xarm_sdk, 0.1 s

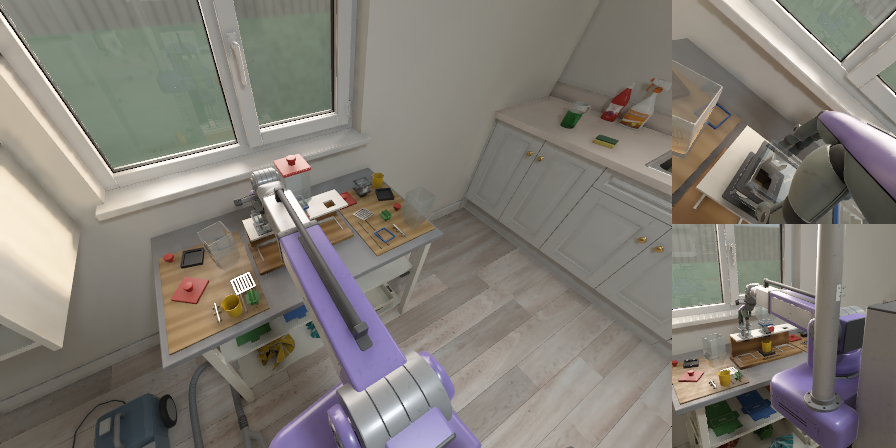R 747 -65 223, -2 2 -100, 99 -10 -2, 65, tips 15 7 122, 24 87 123, 6 87 123, -7 29 65, -17 31 57. Base. Camera 23 124 874, 58 -41 -71, -58 -82 0
arm.set_servo_cartesian([746.6, -64.8, 222.6, -179.0, -1.0, 84.0])
arm.set_gripper_position(594)
arm.move_thumb(15.1, 6.6, 122.3)
arm.move_index(23.8, 86.7, 123.0)
arm.move_middle(5.9, 86.7, 123.4)
arm.move_ring(-7.2, 28.6, 65.4)
arm.move_little(-17.1, 31.0, 57.4)
base.move(0.0, 0.0, 0.0)

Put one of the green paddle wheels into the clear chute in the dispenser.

arm.set_servo_cartesian([746.2, -64.5, 238.7, -179.0, -1.0, 84.0])
arm.set_gripper_position(651)
arm.move_thumb(15.1, 4.6, 122.3)
arm.move_index(23.8, 89.7, 123.0)
arm.move_middle(5.9, 90.8, 122.6)
arm.move_ring(-8.5, 30.6, 73.7)
arm.move_little(-17.1, 31.0, 63.4)
base.move(0.1, 0.1, 0.0)
